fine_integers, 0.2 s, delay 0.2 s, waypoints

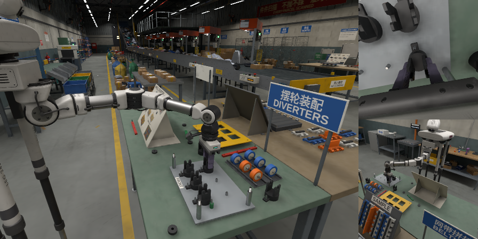R 856 -177 48, 0 1 -100, 2 100 1, 35. Base. Camera 514 -833 534, 29 89 -36, 95 -31 -1
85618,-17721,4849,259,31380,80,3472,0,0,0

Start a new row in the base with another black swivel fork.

85580,-17786,4849,85,31354,55,4672,-56,40,-3
